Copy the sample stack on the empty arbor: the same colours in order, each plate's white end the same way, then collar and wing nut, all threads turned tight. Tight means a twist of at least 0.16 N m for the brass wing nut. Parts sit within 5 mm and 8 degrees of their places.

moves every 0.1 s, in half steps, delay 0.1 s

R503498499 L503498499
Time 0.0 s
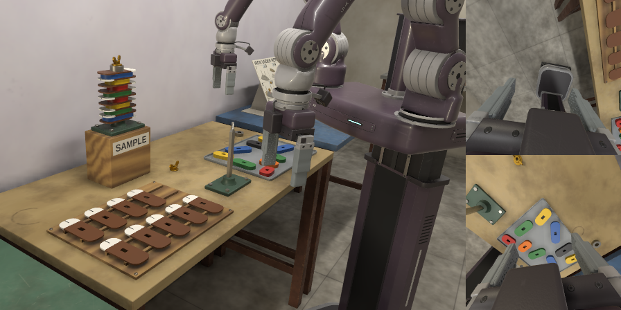C520 R498571617499600500456499590094e537463590 L532572437501600500455500589094e573463459

B500500497
B501500491
B501499481
B501498471
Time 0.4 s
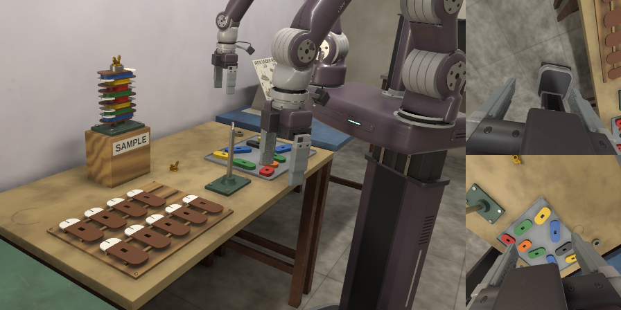C520 R500571618500600500457499590094e538463591 L530572438501600500457500590094e572463460

B502498461
B503498452
B503498444
B503497438
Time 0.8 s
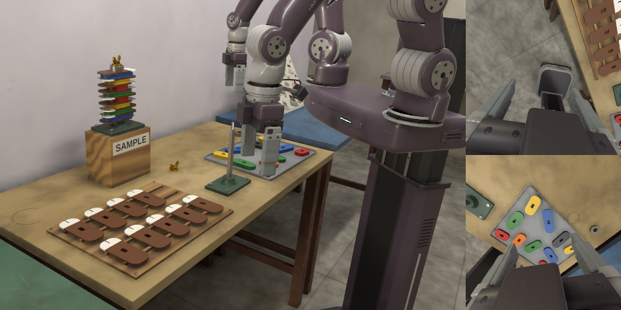C520 R510571631500600500469500595094e544463599 L518572449501600500468500595094e564463464

B504497431
B504497425
B504496422
B505496418
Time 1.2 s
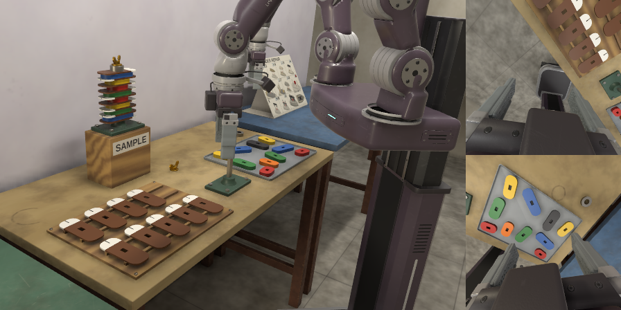C520 R530571649500600500489500599094e556463610 L501572469501600500488500599094e550463475

B505496416
R503498499 B504496415
B504496417
B504497419
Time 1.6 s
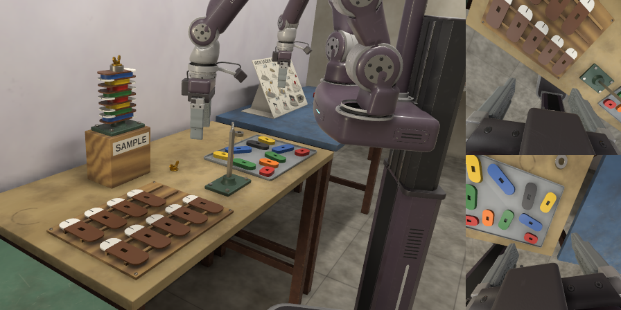C520 R559571666500600500513500599094e575463621 L487572498501600500513500599094e535463491

B504497421
B504496425
B504496431
B504497438
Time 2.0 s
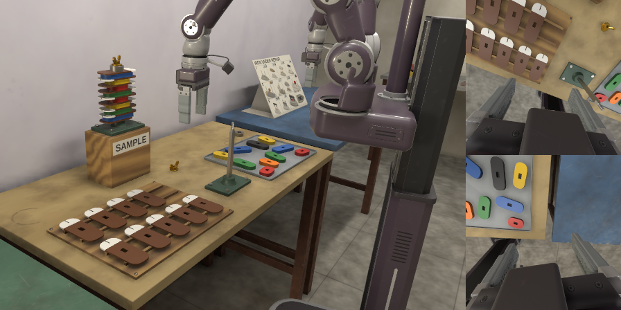C520 R589571674500600501535500594094e594463627 L481572526501600499535500594094e526463509

B503498444
B503498452
B502498461
B501499471
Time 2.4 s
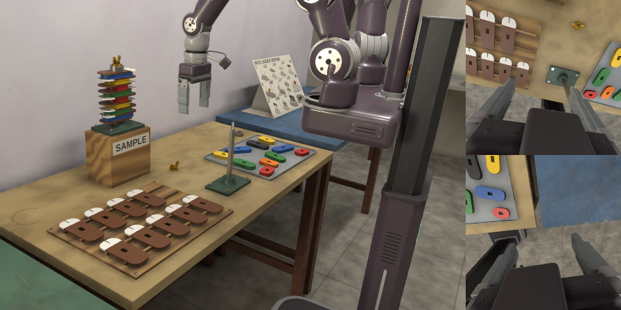C520 R610571675500600501549500587094e609463628 L480572547501600499549500587094e522463524

B501499480
B501500490
hold
hold
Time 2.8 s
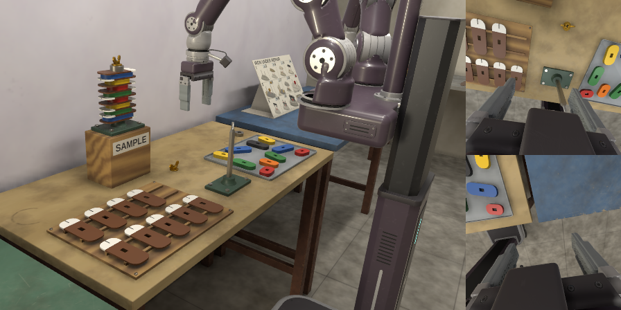C520 R616571675500600500554500584094e614463628 L481572553501600499553500585094e521463530

hold
hold
hold
hold
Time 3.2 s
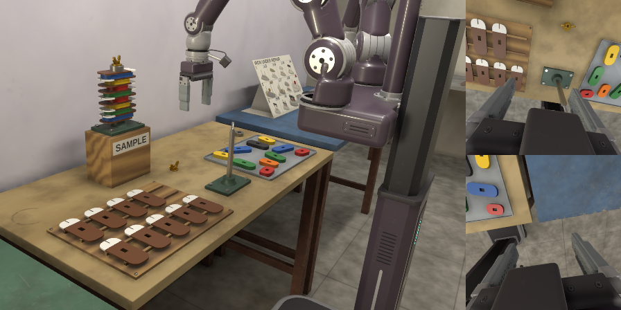C520 R616571675500600501553500585094e614463628 L480572553501600499553500585094e521463529

R510504501503500492463 L493512485501500503471
R519512507505500485500 L485530471500500506500
R524522515510498478500 L476550453500500511500
R521528524516494472500 L470564441502502513500
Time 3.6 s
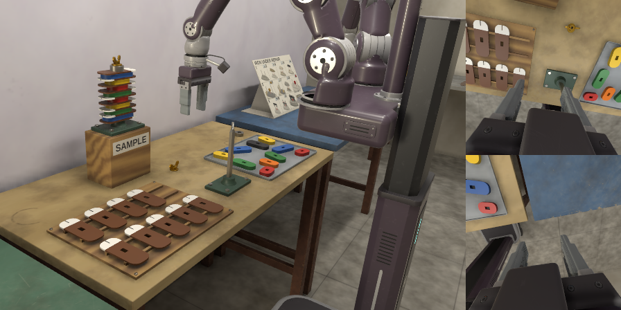C520 R619573676507600503553494584057e614464629 L478576549498600499553502585065e519465529

R503536535522488474500 L472574429503502516500
R475542542527482482500 L478580424503504516500
R439550534525476496500 L487580421504504518500
R411554518519470507500 L498580421506504519500
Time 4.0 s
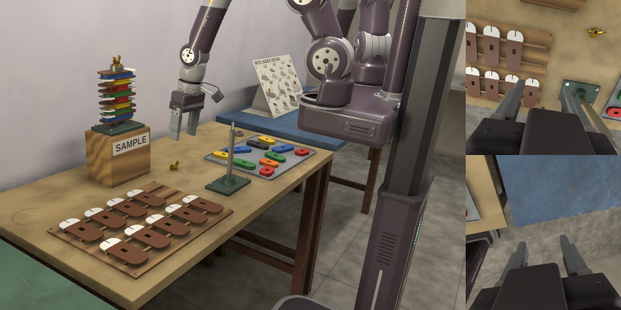C520 R617582684521596519543473586057e609469633 L473593535488599502555505584065e511472524

R398554500510470514500 L512578424510504519500
R395550486502470518500 L525576428512504519500
R393548473497472520500 L540572436515504522500
R394548463493472521500 L555566445519502524500
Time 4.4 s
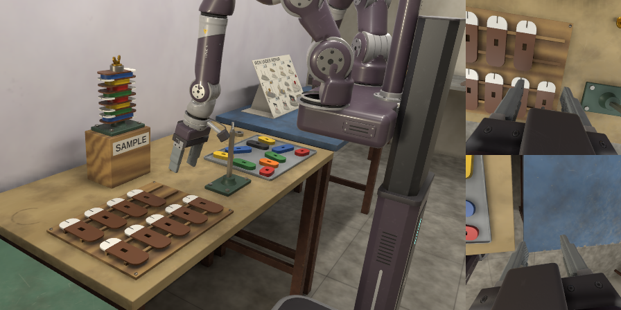C520 R595593684507596527526472592057e601477635 L476610520475596510556506582065e502483515

R398546453490472522500 L568550463523500525500
R399544450488472521500 L571534478526496524500
R401544444487474519500 L560516492521494520500
R401544438485474518500 L540506499514494514500
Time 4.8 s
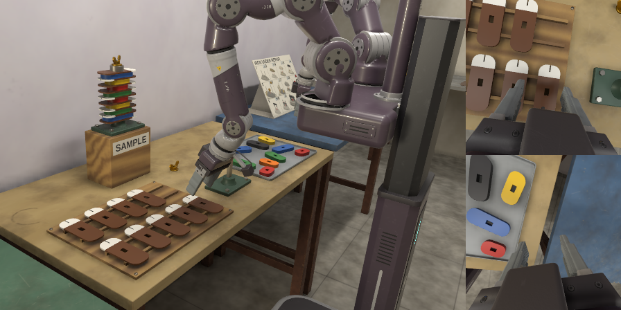C520 R574603675490598520511482598057e590480643 L490619514460588525555501584065e500499499

R402542434484474520500 L521500501508498507500
R406538431484472520500
R406534429484472520500
R404530430486474521500
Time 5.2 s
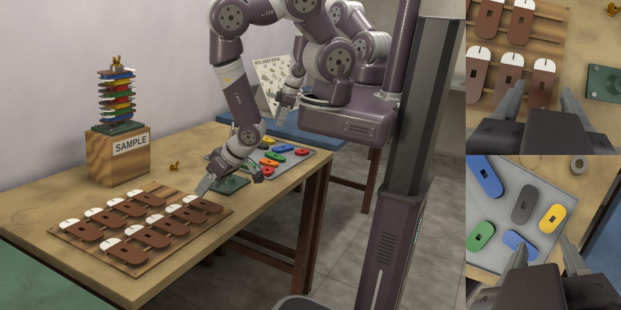C520 R554611662476597506494493600057e577487646 L493620514456585528553500585065e501504494

R404530430488474521500
R406528429488474521500
R409524432488474523500
R414520436489476524500
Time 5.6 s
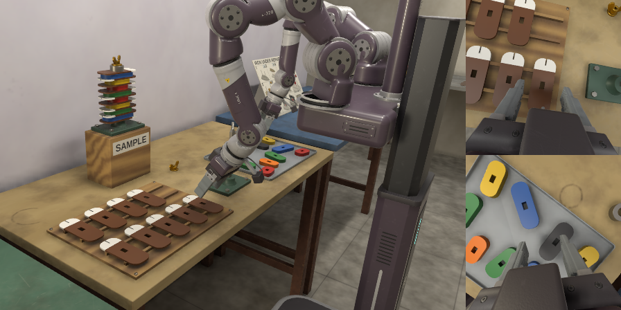C520 R533618647463593492476499597057e565496643 L493620514456585528553500585065e501504494

R432514446493482519500
R452508462495488513500
R476504479497494509500
R492500493
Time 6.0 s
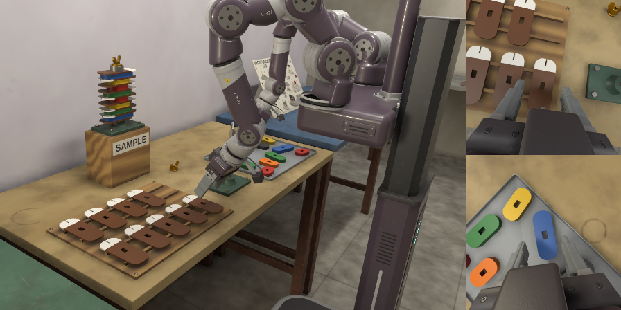C520 R520621638455587482465500594057e557503639 L493620514456585529553500585065e501504494

hold
hold
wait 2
R503498499 L503498499
hold
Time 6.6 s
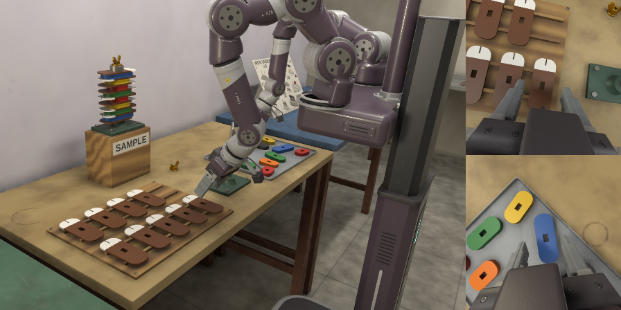C520 R520621637454587482465500594057e557504639 L493620514456585529553499585065e501504494

hold
hold
L502514501
L501530503
L499542502
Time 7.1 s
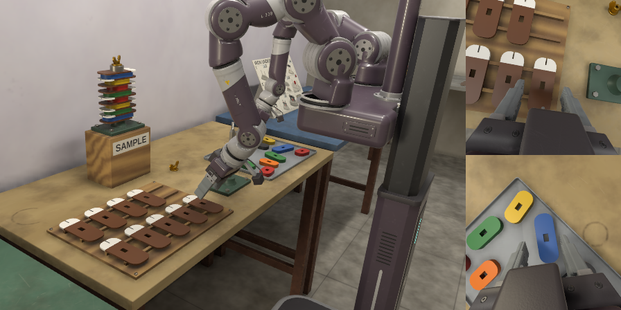C520 R520621637453587482465500594057e557504639 L493622514456585529553499584065e500505493

L499544502
L502538501
L503526499
L503512499
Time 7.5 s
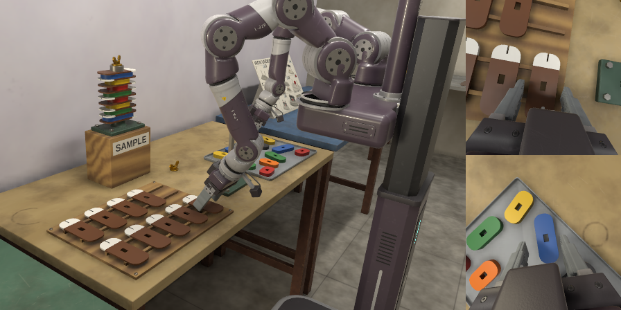C520 R520621637454587482465500594057e557504639 L493631515456585529554499584065e498515494

hold
hold
L502498501500500500460
L502498501500500500460
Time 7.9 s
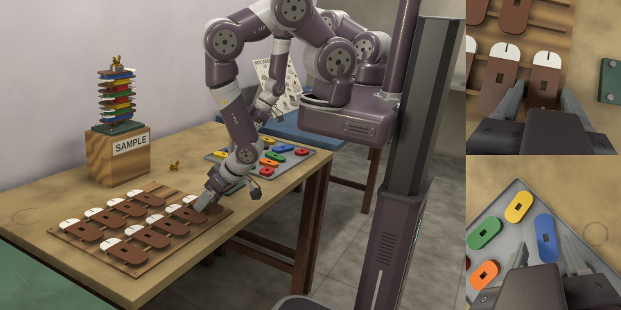C520 R520621637453587482465500594057e557504639 L493632515456585529553499585060e498517494

L503498499500500500460
L503498499500500500490
R502496501 L502496501499500502490
R499494504 L500480500499502502490
R498492506 L502460501500504500500
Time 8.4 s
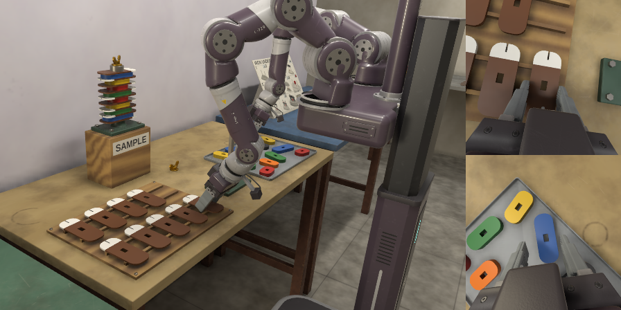C520 R520621637454587482465500594057e557503639 L493631515455585528554500584049e498517494

R499494504 L505440510500514500500
R501496503500502500500 L508430520500524500500
L510430527500532500500
L511436529502536501500
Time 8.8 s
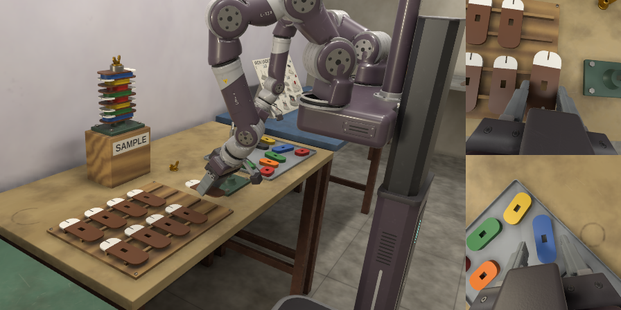C520 R519620638454587482465500594057e557503639 L494619517459585533563500577049e500505495

L513440530503540499500
L513440530503540499500
L511440529500540500500
L513440530500540500500
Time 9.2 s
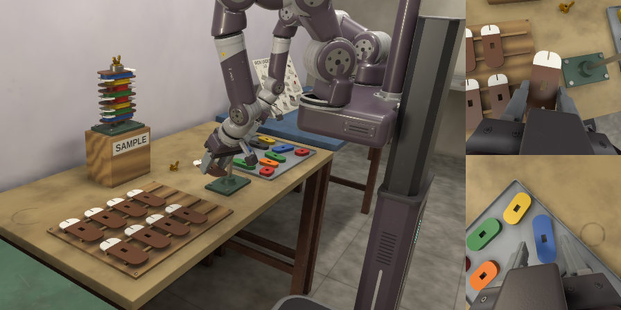C520 R519620638454587482465500594057e557503639 L496606523470585543582500557049e504490496

L513440530502538501500
L513440530503538499500
L513440528503540499500
L513440528500540500500
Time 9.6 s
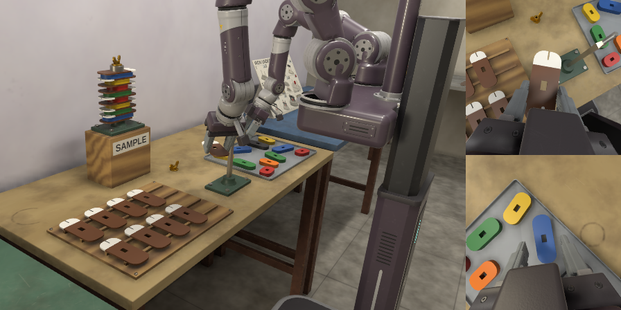C520 R519620638454587482465500594057e557503639 L498593530483585550594500533049e508477500

L513440528502540501500
L515440531503540499500
L515446531503538499500
L516454533501538498500
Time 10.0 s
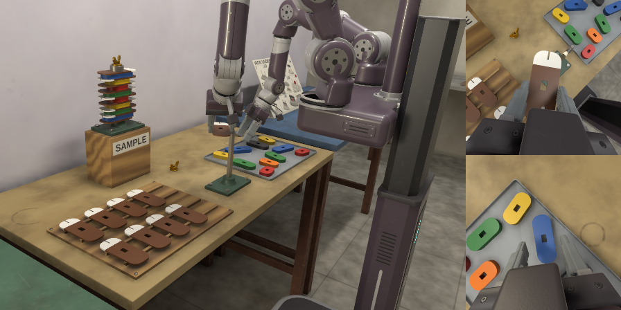C520 R519620638454587482465500594057e557503639 L501581536497585553600500505049e514465504

L517462536501540498500
L518468538500540500500
L519476543502538501500
L519484547502538501500
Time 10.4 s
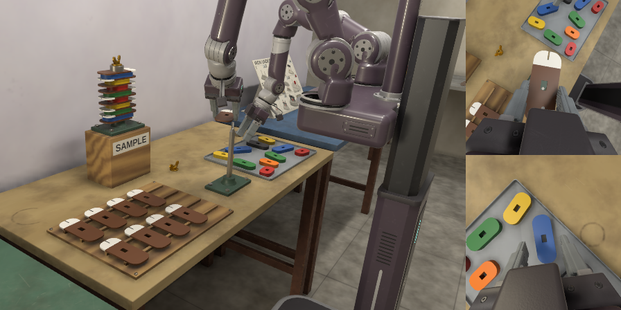C520 R519620638454587482465500594057e557503639 L504574543512585551597500477049e518459510

L519494549501538498500
L519500549501534498500
L515504541502526501500
L511504529502518501500
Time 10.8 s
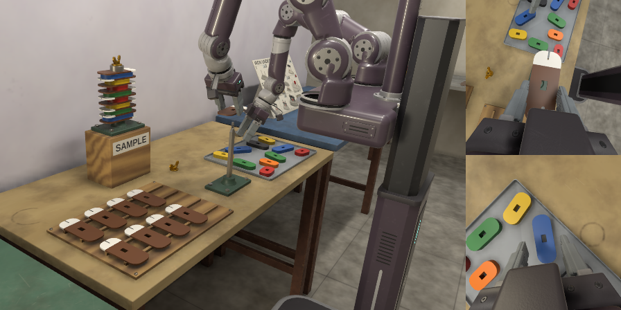C520 R519620638454587482465500594057e557503639 L507573554525585546588499453049e518460518

L508502513502510501500
hold
hold
L501498498
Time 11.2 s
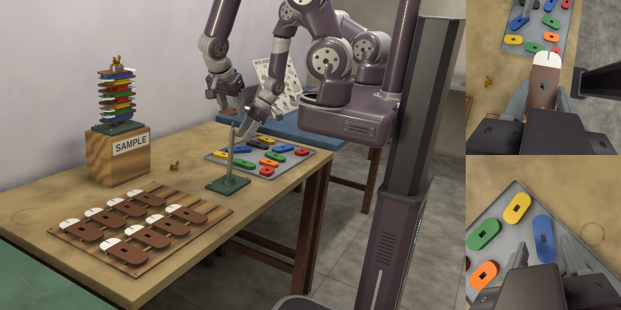C520 R520620638453587482465500594057e557503639 L508574557528585545585500447049e518461521

R501500498 L501500498
R501502498 L501510498
R501504498 L499520497
R501506498 L497526497
R501508498 L497528497
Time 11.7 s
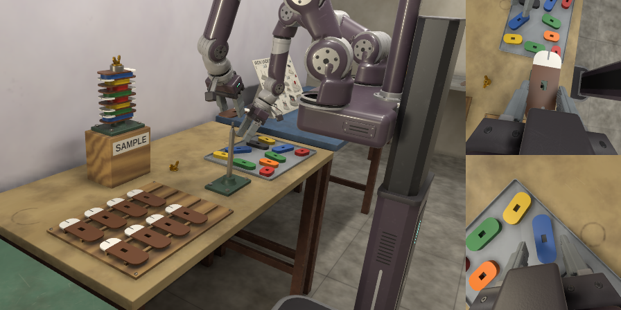C520 R519621638453587482465500594057e557503639 L508576556528585545585500447049e516462521

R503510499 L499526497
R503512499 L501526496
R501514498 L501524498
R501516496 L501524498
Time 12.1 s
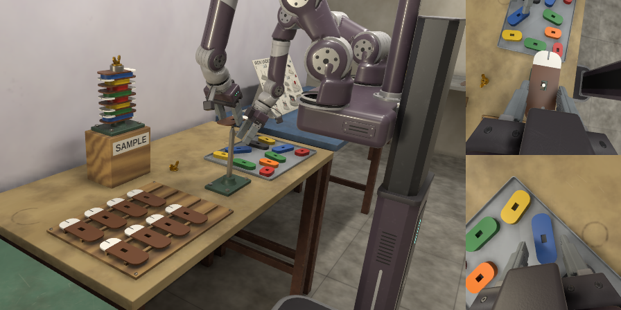C520 R519623638454587482465501594057e556506639 L507582556528585545585500447049e511467523

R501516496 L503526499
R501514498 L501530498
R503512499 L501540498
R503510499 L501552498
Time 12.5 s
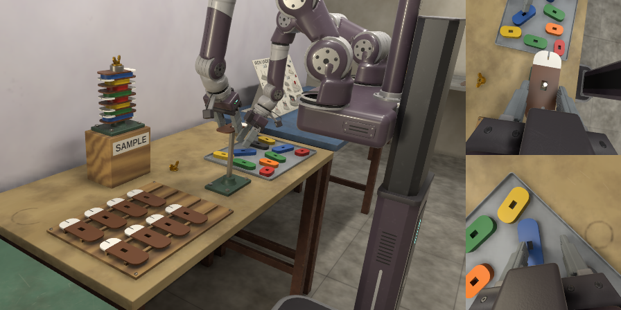C520 R519627638453587482465501594057e556509639 L507588556528585545585500447049e507472524

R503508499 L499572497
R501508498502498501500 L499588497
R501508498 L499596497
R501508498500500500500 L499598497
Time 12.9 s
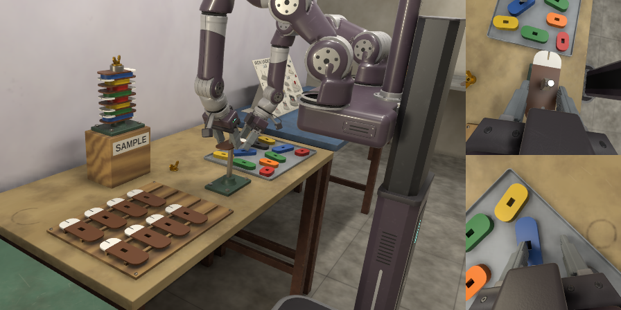C520 R519629638453587482465500594057e555511640 L508603556529584545585499447049e499485527

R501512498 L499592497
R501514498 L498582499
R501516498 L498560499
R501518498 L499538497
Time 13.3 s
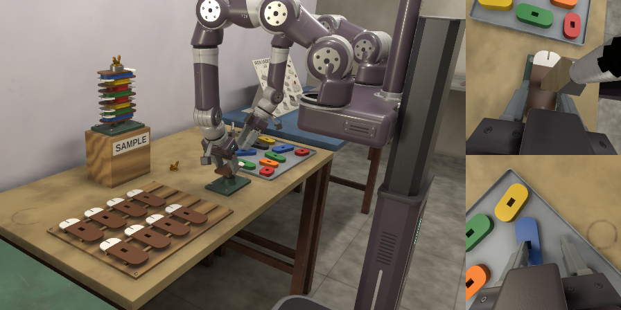C520 R519629638453586482465501594057e556512640 L508622556529584545585499447049e493504529

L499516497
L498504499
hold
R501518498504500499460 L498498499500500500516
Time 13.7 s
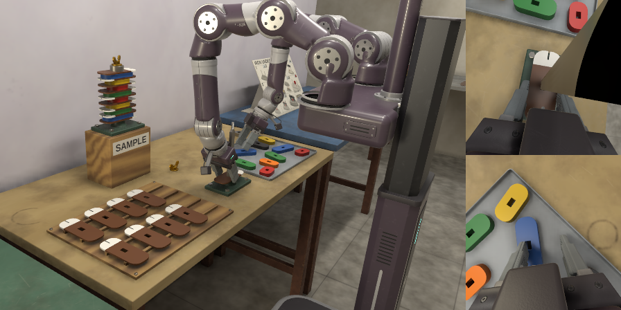C520 R519629638453586481465502594057e556512640 L508628556528584545585500447049e492510529

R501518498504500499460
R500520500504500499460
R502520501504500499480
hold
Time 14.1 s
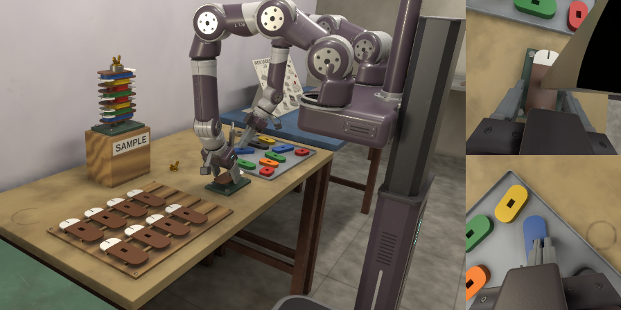C520 R519629638453586482465501594002e556512640 L508628556528584546585500447065e492510529

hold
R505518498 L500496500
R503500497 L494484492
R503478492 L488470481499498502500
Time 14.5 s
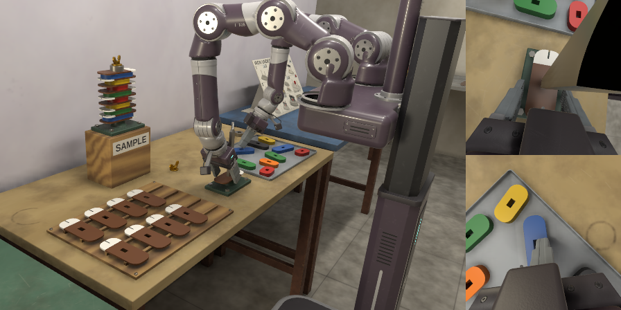C520 R519629638452586483465499593000e556512640 L508627555528584546585500447065e492509529

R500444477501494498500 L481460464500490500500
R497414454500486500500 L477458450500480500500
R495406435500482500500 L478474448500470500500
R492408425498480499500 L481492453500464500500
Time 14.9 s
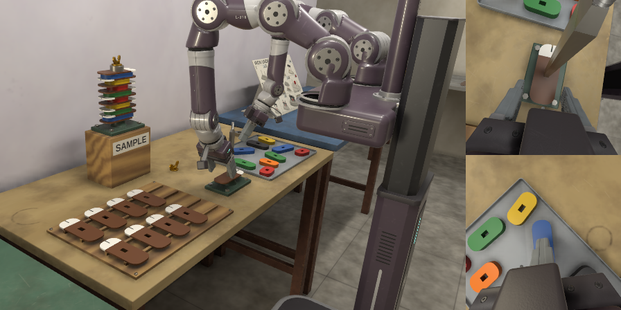C520 R519619634454587481461500592000e555501636 L503620549525585547589500454065e491502520

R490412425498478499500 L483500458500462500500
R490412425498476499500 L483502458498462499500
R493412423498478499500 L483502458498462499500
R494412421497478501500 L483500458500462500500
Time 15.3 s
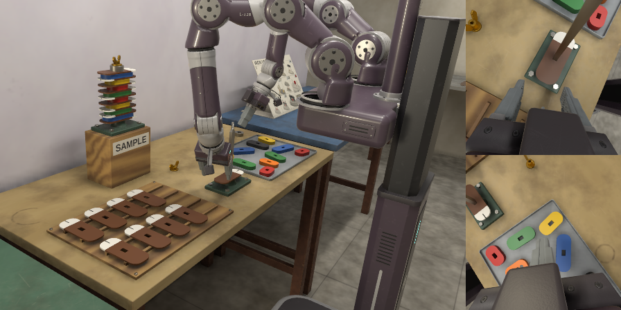C520 R517601618458587474448500585000e555484624 L499619540511585552598500479065e491501509

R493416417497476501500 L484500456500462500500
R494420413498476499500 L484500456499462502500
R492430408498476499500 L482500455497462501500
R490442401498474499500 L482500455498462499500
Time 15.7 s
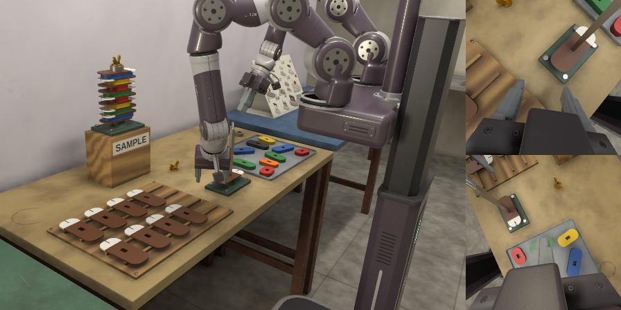C520 R515583601462587468435500576000e560469610 L495620531496584554600500507065e493502499

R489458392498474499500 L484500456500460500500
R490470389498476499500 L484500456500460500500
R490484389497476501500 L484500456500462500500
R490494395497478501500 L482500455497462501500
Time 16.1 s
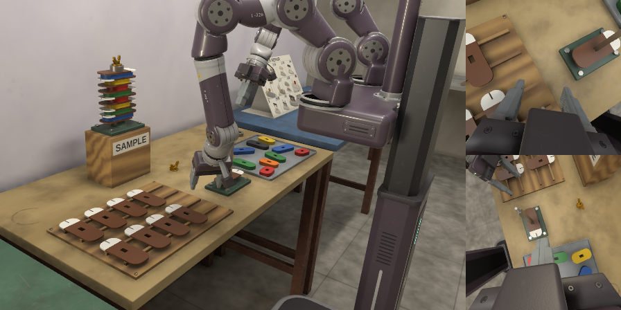C520 R512574579469587462423500564000e562463595 L491620521482585550594499535065e495502490

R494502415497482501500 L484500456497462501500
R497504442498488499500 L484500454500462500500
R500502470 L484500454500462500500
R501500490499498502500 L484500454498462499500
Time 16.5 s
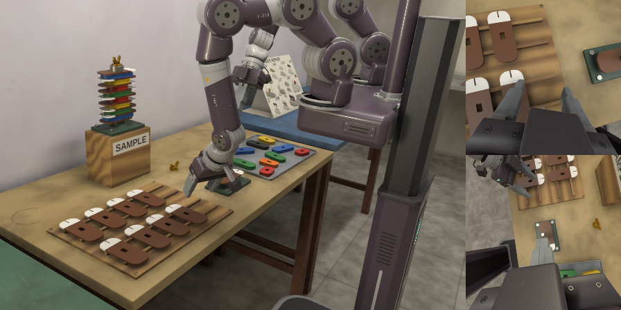C520 R510574562474587458415500553000e559464586 L487620512469585543580499559065e498502484

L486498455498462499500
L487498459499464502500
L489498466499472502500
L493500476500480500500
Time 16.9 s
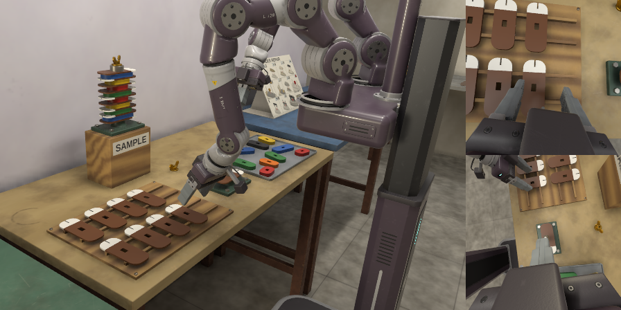C520 R510574560474587458415500553000e559464585 L484620502458585533561499579065e500503479

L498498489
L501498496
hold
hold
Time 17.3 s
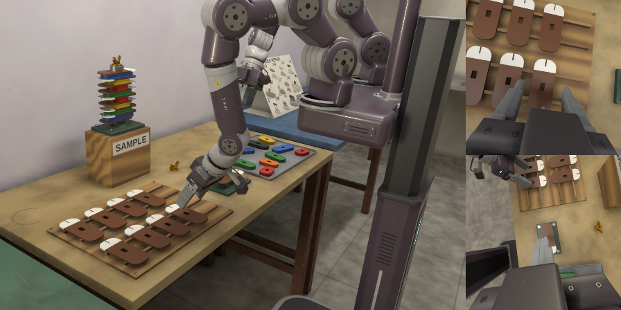C520 R510574560474587458415500553000e559464585 L483621499456585529554499584065e501503478

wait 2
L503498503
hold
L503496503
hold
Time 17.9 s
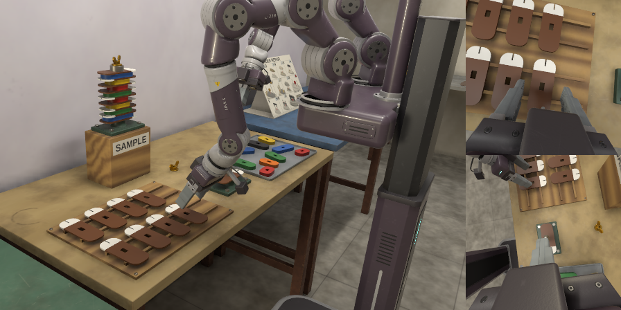C520 R510574560474587458415500553000e559464585 L483621499456585529554499584065e500503478

L502498501
hold
R506504508500502500540
R507514524500506500540
R509526546500512500540
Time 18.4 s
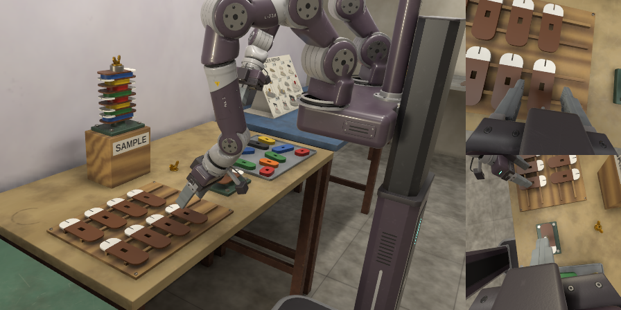C520 R510575561473587458415500553006e559464585 L483621499456585529554499584065e500503478

R514540569500518500520
R518550583500522500500
R517554591500522500500
R518556593500524500500
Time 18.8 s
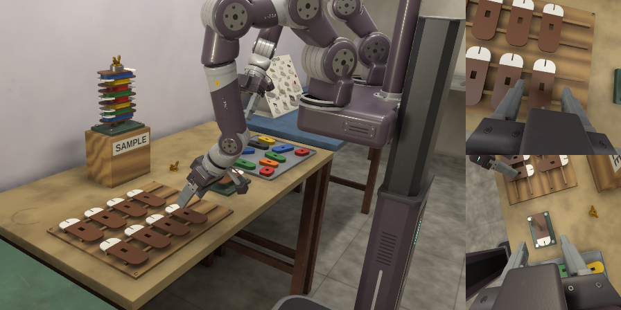C520 R513583573469587461422501562057e555469593 L483621499456585529554499584065e500503478

R518556593502524501500
R519556591502524501500
R518556593502524501500
R518556593502526501500
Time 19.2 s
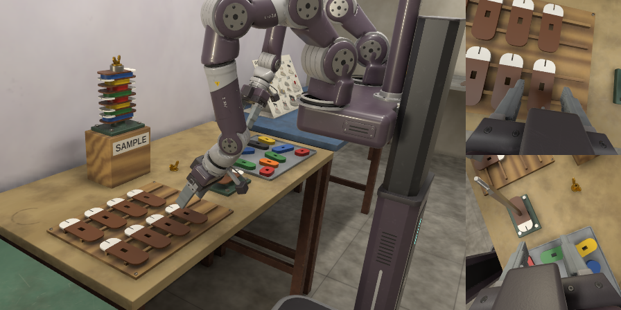C520 R516595593463587466433501575057e552478607 L483621499456585529554499584065e500503478

R517558595502526501500
R517558595502526501500
R517556595502524501500
R516554593502524501500
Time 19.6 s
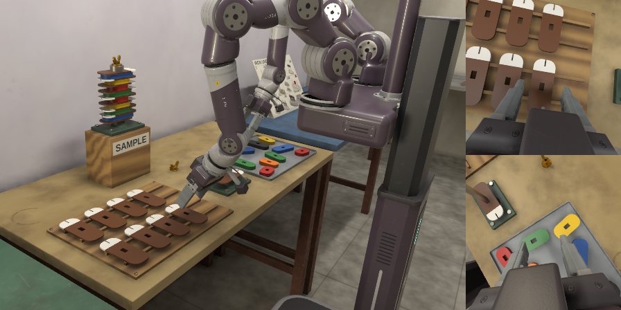C520 R519607612458586473448501585057e552490623 L483621499456585529554499584065e501503478

R518552589502524501500
R515546577502522501500
R511534559502516501500
R506520536503510499500
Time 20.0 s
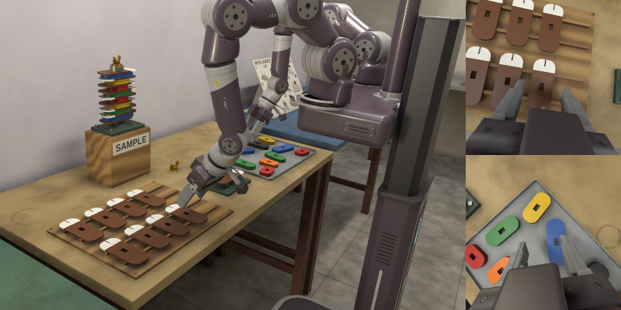C520 R522619630454586480462501593057e557501636 L483621499456585529554499584065e501503478

Re498508512
hold
hold
hold
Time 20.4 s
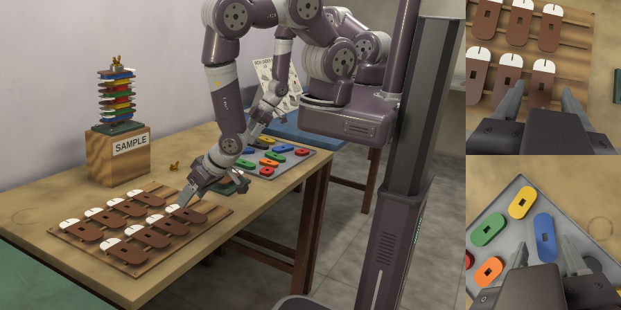C520 R523621635453587483466500594057e557503638 L483621499456585529554499584065e501503478

R499512502
R497526503499502502500
R497536501
R499536502500502500500
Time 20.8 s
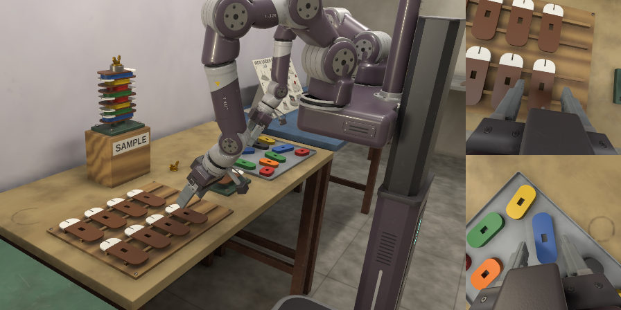C520 R522624635453587483466500594057e557506639 L483621499456585529554499584065e501503478

R502530501
R502522501
R502512501
hold
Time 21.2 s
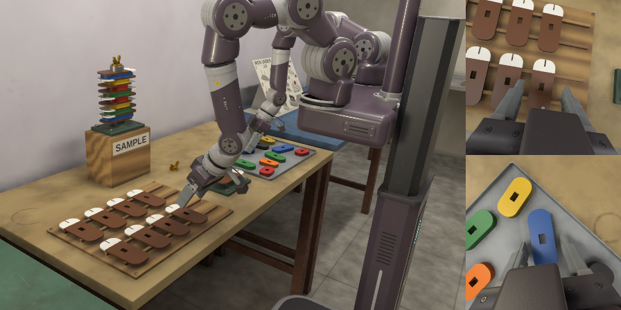C520 R522631636453587483467500594057e556513639 L483621499456585529554499584065e501503478

hold
R503498499500500500460
R503498499500500500460
R502498501500500500460
